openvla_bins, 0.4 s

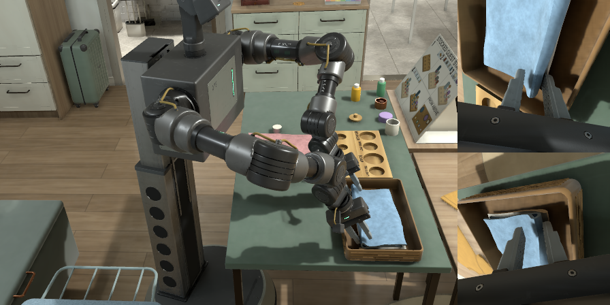R 383 240 1449, 55 71 43, -83 42 37, 26. L 401 117 1627, 55 72 43, -83 42 37, 26. Base. Camera 1081, -6 -83 -56

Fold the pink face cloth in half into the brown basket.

124 119 122 129 127 130 84 123 119 122 128 127 130 83 128 128 128
